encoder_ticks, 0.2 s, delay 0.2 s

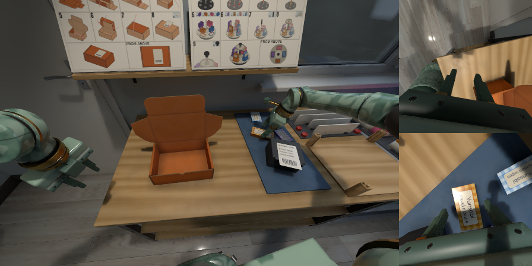R joints 100 61 -112 67 -84 67 -73, 570 -462 54, 17 23 -96, 79 -61 -1, 82. L joints 115 61 -106 128 113 -95 -28, 435 254 164, 14 1 -99, 82 -57 11, 40. Torso joints 256. Base. Head -14 46. Camera 179 -20 532, 67 -17 -72, -25 -97 0
3181,2745,769,2813,1087,2813,1216,82,3351,2742,839,3506,3337,962,1724,40,256,0,0,2048,1886,2570

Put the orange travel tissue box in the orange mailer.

3141,2734,778,2786,1105,2784,1200,82,3351,2743,839,3506,3337,962,1724,40,256,0,0,2048,1886,2570
